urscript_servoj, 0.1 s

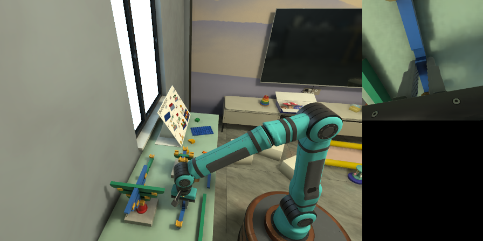R joints -22 7 113 0 60 108, 632 226 763, 0 0 -100, 100 6 0, 15. Camera 467 758 1639, 25 -79 -56, -95 -30 -2
servoj([-0.3777, 0.1170, 1.9802, -0.0042, 1.0400, 1.8887])
rq_move(220)

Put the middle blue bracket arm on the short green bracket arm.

servoj([-0.3786, 0.1089, 1.9686, -0.0044, 1.0596, 1.8898])
rq_move(237)
